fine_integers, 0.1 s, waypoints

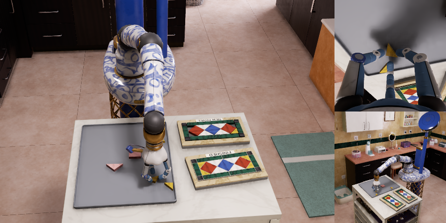R 664 79 855, 0 0 -100, -71 71 0, 30, tips 0 -23 147, 20 12 147, -19 11 146. Base. Camera 1767 33 2001, -79 6 -61, 7 100 1
66404,7906,85477,12010,-29003,-26,2981,0,-2310,14655,1981,1196,14715,-1946,1123,14635,0,0,0

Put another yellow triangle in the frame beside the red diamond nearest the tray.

66443,7577,84361,12882,-28625,-20,2971,0,-2262,14646,1995,1195,14711,-1933,1125,14640,-25,7,-2
